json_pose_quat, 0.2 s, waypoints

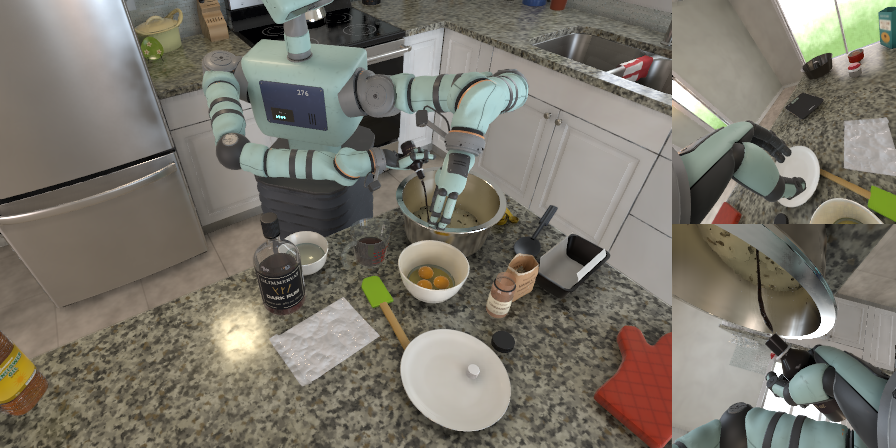R 173 395 1126, -18 81 56, -68 31 -67, 0, tips 31 44 97, 17 32 90, 4 24 62. L 478 459 1187, 8 -21 -97, -98 -21 -4, 31, tips 13 -18 105, 18 -62 105, 4 -62 105. Camera 1077 525 1687, -69 -29 -66, -35 93 -5
{"right": {"position": [0.173, 0.395, 1.126], "rotation": [0.802, -0.461, 0.099, 0.367], "gripper": 0.000, "thumb": [0.031, 0.044, 0.097], "index": [0.017, 0.032, 0.090], "middle": [0.004, 0.024, 0.062]}, "left": {"position": [0.478, 0.459, 1.187], "rotation": [0.055, 0.771, -0.627, 0.097], "gripper": 0.031, "thumb": [0.013, -0.018, 0.105], "index": [0.018, -0.062, 0.105], "middle": [0.004, -0.062, 0.105]}}

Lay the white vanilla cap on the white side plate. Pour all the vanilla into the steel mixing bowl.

{"right": {"position": [0.178, 0.397, 1.129], "rotation": [0.793, -0.453, 0.146, 0.380], "thumb": [0.030, 0.051, 0.095], "index": [0.016, 0.026, 0.086], "middle": [0.004, 0.025, 0.056]}, "left": {"position": [0.478, 0.459, 1.188]}}
